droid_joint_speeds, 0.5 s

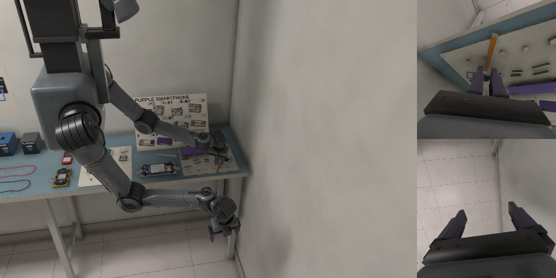R joints 18 -5 17 84 38 -99 34, 515 -317 56, 11 24 -97, 99 5 13, 94. L joints 35 -2 -32 51 36 -81 53, 622 176 35, 18 32 -93, -87 50 0, 18. Torso joints 561. Base. Camera 239 -1137 1106, 19 80 -56, 98 -21 3

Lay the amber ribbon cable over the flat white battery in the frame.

[0.00, 0.00, 0.00, 0.00, 0.00, 0.00, 0.00, 0.00, 0.00, -0.05, 0.14, -0.12, -0.10, 0.11, 0.01, 0.81, 0.000, 0.000, 0.000, 0.000]
